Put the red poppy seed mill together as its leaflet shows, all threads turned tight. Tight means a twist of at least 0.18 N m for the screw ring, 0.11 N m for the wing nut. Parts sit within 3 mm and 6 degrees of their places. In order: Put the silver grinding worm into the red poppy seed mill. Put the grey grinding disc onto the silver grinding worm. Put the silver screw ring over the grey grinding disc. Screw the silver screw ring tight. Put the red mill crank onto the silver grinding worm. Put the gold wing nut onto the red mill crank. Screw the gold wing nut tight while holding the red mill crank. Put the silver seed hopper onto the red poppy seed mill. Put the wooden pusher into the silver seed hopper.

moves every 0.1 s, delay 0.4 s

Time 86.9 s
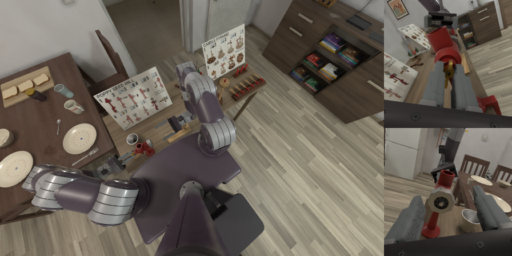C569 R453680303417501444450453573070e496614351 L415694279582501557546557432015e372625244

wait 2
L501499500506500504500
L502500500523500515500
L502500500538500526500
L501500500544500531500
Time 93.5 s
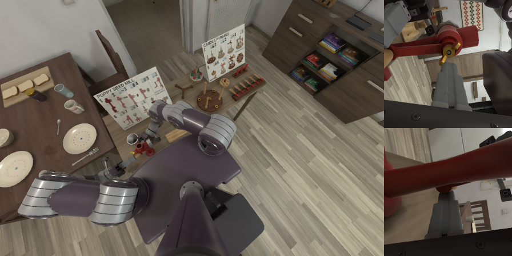C569 R411716283448520417482402488000e463641319 L417696272583500556519406472000e378629238

L494477509487499492500
R502499499 L502476498487500491500
L509477488487500491500
L515485480487500491500
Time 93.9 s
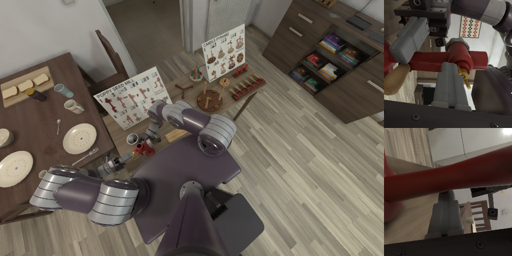C569 R412716283448520417482402488000e463640319 L411699281583500555506401491000e379632244

L517494476488500491500
L516505478488501491500
L513514484488501491500
L506521494487501491500
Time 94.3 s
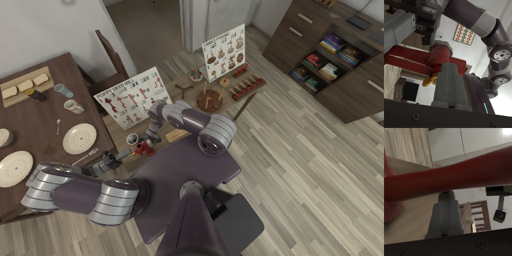C570 R412716282448520417482402488000e463640319 L410690282583501556495401509000e377622244

L499524504487501492500
L492521513487501492500
L488515520487501492500
L487504522487500492500
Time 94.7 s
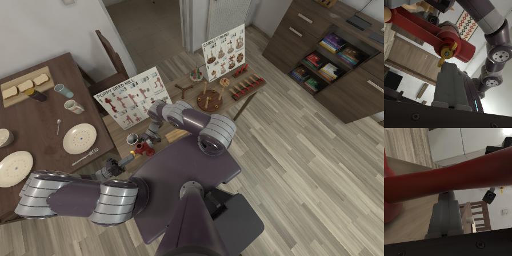C569 R412716283448520417482402488000e463640319 L417691272583500556479407530000e376624238

L488492520487500492500
L492482513487500492500
L498475504487499492500
L505473494487499492500
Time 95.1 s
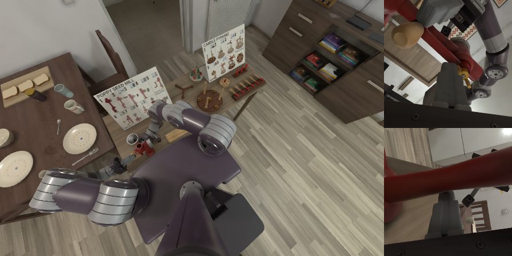C569 R412716283448520417482402488000e463640319 L414699276583499555469416545000e378633242

L511475486487500491500
L514483481488501490500
L515495479488501491500
L514508482488501491500
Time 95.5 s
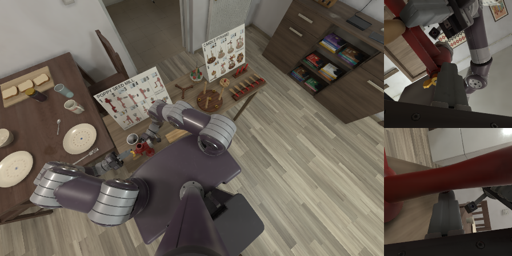C570 R412716282448520417482402488000e463640319 L410695283584500555460431561000e376627246

L511519487487501491500
L504525496487501491500
L498527505487501492500
L496520506491500495500
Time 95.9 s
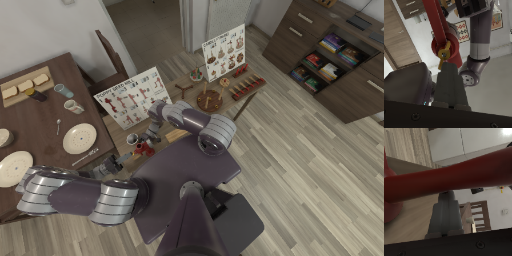C569 R412716282448520417482402488000e463640319 L415687276583500556451453573000e375620241

L497507502
L495499498
L492495496500500500540
L492491500500500500540
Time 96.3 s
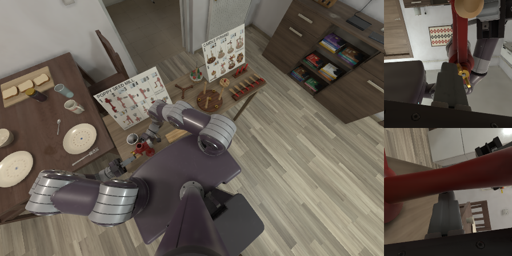C569 R412716283448520417482402488000e463640319 L416696273583499555446473580000e376630240

L494487506500500500540
L497487507500500500515
L499490505
L500494502
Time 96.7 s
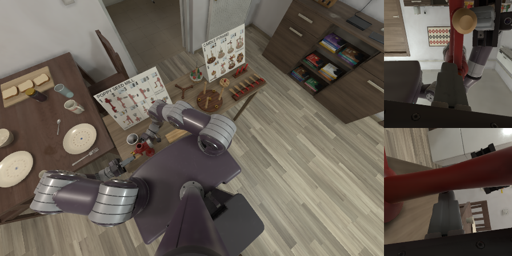C569 R412716283448520417482402488000e463640319 L414699274583499556446479581000e376632239

hold
hold
hold
hold
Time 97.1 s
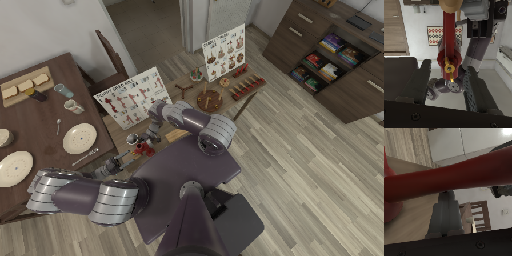C569 R412716283448520417482402488000e463640319 L411695276583499555446479581048e375628241

hold
hold
R502499501
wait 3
L506499503
L511499507
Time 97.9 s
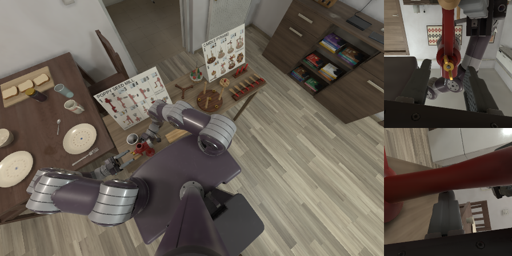C569 R412716283448520417482402488000e463640319 L411694276583499556445479581048e375627241

L512499507
L510499505
L506499503
hold
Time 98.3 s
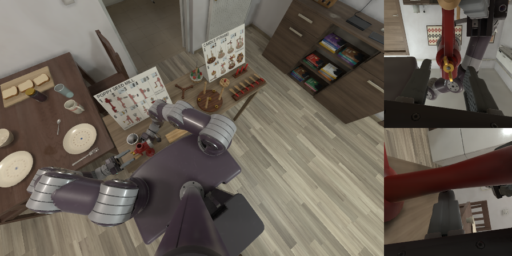C569 R412716283448520417482402488000e463640319 L413694277583499556445479581048e375627241

hold
L501499499500500501460
L501499499500500501460
L502499500500500500460
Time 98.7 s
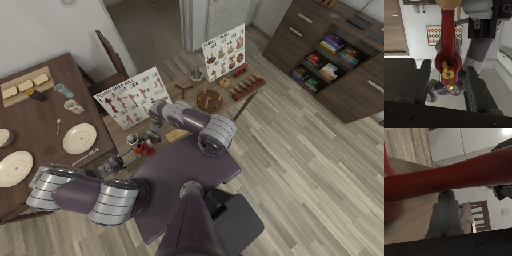C569 R412716283448520417482402488000e463640319 L415694279583499555446479581048e376627244

L502499500500500500484
L502499500503500502500
L502499500516500511500
L501499500530499521500
L501499500537499525500
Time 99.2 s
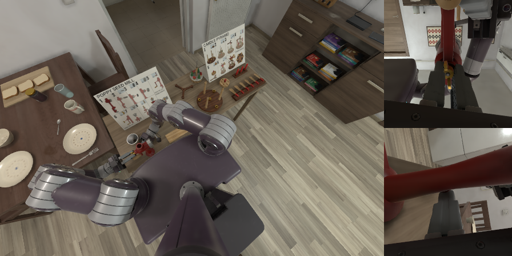C569 R412716283448520417482402488000e463640319 L415694279583499556446479581015e376626244

L501499500539499526500
L501500500539499526500
L501500500538499526500
L502500500538499527500
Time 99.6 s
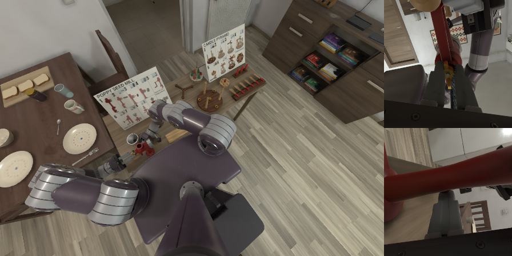C569 R412716283448520417482402488000e463640319 L416694279583500555449460576015e376626244

L502500500539499527500
L501500500539499526500
L501500500537499525500
L501500500530499521500
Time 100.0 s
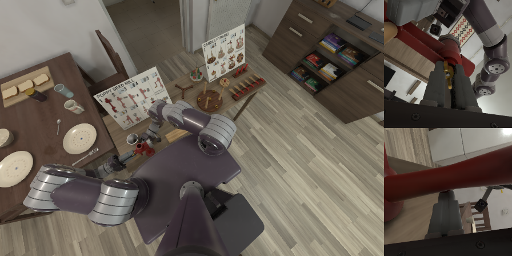C569 R412716283448520417482402488000e463640319 L415694279583500555475410537015e377626244

L501500500521499515500
L501500500511499508500
hold
hold
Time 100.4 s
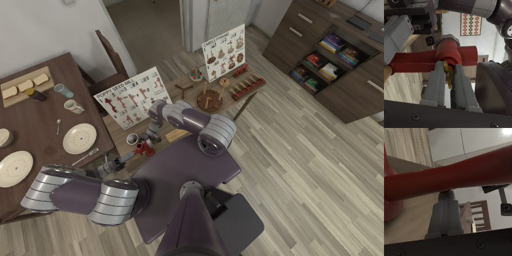C569 R412716283448520417482402488000e463640319 L415693279583500556517405474015e379626243

L501501500500500500540
L501501500500500500540
L501500500500499501540
L501500500500499501540
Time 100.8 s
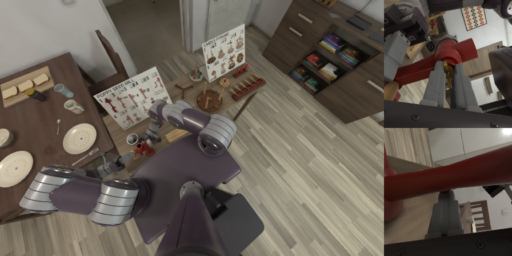C569 R412716283448520417482402488000e463640319 L415693279583500556530415456015e379626243

L501501500500500500540
L501501500500500500540
L502500500499500500540
L502499499499500500540
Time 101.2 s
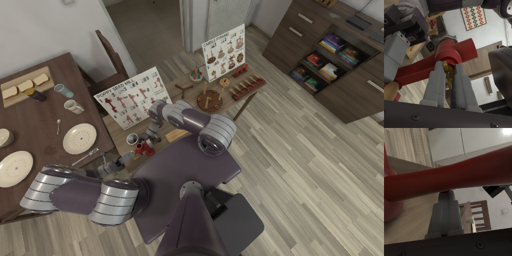C569 R412716283448520417482402488000e463640319 L415693279583500556530415456015e379626243

L501499499500500500540
L501499500
hold
hold
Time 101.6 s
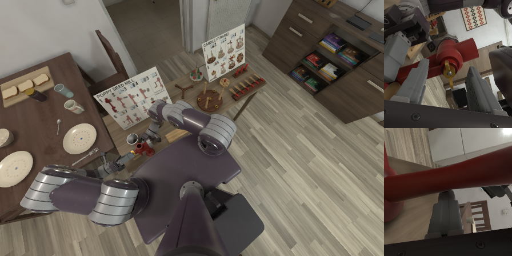C569 R412716283448520417482402488000e463640319 L416694279583500556530415456055e379627243

R502499501 L500499499
R505498506 L493499494
R508496512 L484499488500499501500
R512494521 L476500484499497500500
